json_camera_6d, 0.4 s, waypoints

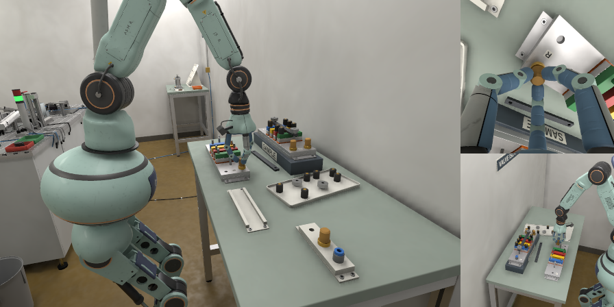R 37 16 881, 4 94 34, -34 -30 89, 14, tips 0 -14 147, 14 7 146, -13 8 146. Base. Camera 390, -4 -93 -35
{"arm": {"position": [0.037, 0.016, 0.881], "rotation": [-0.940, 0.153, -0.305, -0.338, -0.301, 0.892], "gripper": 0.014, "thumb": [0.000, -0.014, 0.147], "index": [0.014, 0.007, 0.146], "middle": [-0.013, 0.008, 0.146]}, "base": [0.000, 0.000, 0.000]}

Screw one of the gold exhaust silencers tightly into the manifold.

{"arm": {"position": [0.038, 0.015, 0.883], "rotation": [-0.858, -0.150, 0.491, 0.512, -0.314, 0.799], "gripper": 0.000, "thumb": [0.000, -0.002, 0.140], "index": [-0.001, -0.001, 0.138], "middle": [0.001, -0.002, 0.138]}, "base": [0.000, 0.000, 0.000]}
